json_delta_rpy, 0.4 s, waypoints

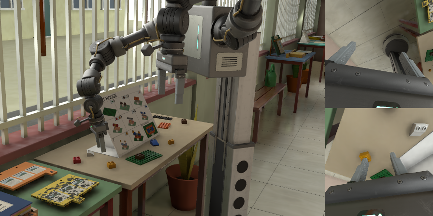R 463 -164 81, -16 -1 -99, 3 -100 0, 54. L 427 469 466, 0 0 -100, 0 -100 0, 110. Base. Camera 894 1480 725, -39 -88 -26, -92 39 4

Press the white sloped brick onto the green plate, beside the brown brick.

{"right": {"position": {"x": 35.3, "y": -77.2, "z": -8.9}, "rotation": {"roll": -0.5, "pitch": 8.5, "yaw": -11.9}}, "left": {"position": {"x": -0.2, "y": -0.5, "z": 0.1}}}
